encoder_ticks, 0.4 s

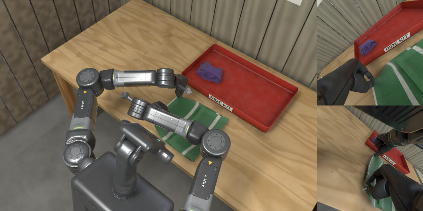R joints 112 -14 -88 88 63 -100 104, 442 187 870, 0 1 -100, 100 -8 0, 0, tips 12 42 122, 18 54 124, 7 45 63, -10 43 56, -22 42 51. L joints 107 43 -85 99 62 -78 60, 619 191 870, 0 0 -100, -100 -6 0, 0, tips 15 -38 125, 17 -53 126, 6 -45 63, -10 -42 56, -22 -41 51. Torso joints 145. Base. Camera -126 -295 1968, 46 38 -80, 64 -77 0
3328,1884,1047,3051,2770,911,3235,0,12,42,122,18,54,124,7,45,63,-10,43,56,-22,42,51,3260,2542,1081,3169,2753,1162,2736,0,15,-38,125,17,-53,126,6,-45,63,-10,-42,56,-22,-41,51,145,0,0,2048

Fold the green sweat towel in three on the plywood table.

3355,1952,1040,3132,2795,956,3274,0,18,63,113,21,31,113,7,45,63,-11,42,57,-21,42,51,3283,2484,1067,3150,2741,1116,2743,0,19,-68,111,22,-22,110,6,-44,63,-10,-43,56,-22,-41,51,146,0,0,2048
